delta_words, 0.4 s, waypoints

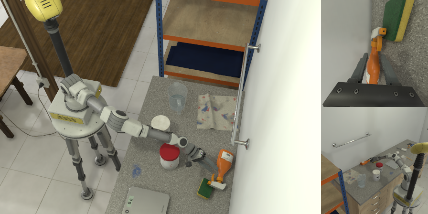R 231 1670 784, 71 61 -34, -58 79 20, 39. Camera 1739, -2 81 58, 100 3 0

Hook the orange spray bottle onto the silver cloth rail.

R right 36 down 29 near 15 tipaway 0
